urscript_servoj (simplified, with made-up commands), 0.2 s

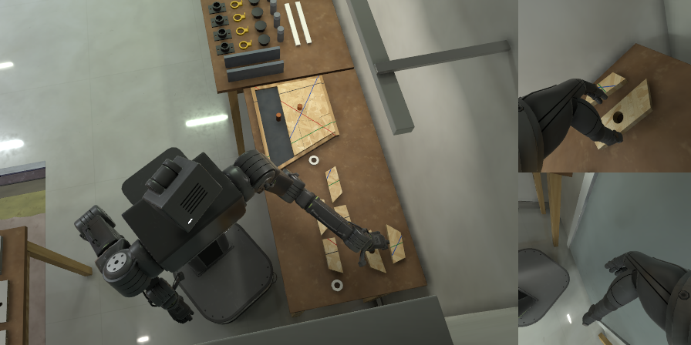R joints -60 4 -2 136 -2 -58 5, 130 -197 92, -32 0 -95, 95 0 -32, 81, tips 13 -10 103, 18 89 104, 3 90 105, -11 90 102, -24 88 86. L joints -1 22 7 83 -8 -63 59, 439 465 56, 0 -1 -100, -50 -86 1, 63, tips 12 -1 104, 20 -77 106, 5 -77 105, -9 -34 55, -18 -33 50. Torso joints 927. Base. Camera 433 -44 1645, -30 23 -93, 66 76 -3
right: servoj([-1.0485, 0.0696, -0.0353, 2.3784, -0.0266, -1.0119, 0.0909])
right: rq_move(0)
right: set_thumb([0.013, -0.010, 0.103])
right: set_index([0.018, 0.089, 0.104])
right: set_middle([0.003, 0.090, 0.105])
right: set_ring([-0.011, 0.090, 0.102])
right: set_little([-0.024, 0.088, 0.086])
left: servoj([-0.0108, 0.3912, 0.1252, 1.4406, -0.1458, -1.1031, 1.0326])
left: rq_move(56)
left: set_thumb([0.012, -0.001, 0.104])
left: set_index([0.020, -0.077, 0.106])
left: set_middle([0.005, -0.077, 0.105])
left: set_ring([-0.009, -0.034, 0.055])
left: set_little([-0.018, -0.033, 0.050])
set_torso([0.927])
set_base([0.000, 0.000, 0.0000])

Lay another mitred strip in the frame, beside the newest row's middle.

left: servoj([0.0283, 0.3601, 0.1179, 1.3550, -0.2206, -1.0743, 1.0942])
left: rq_move(54)
left: set_index([0.020, -0.077, 0.105])
set_base([0.000, 0.000, -0.0002])
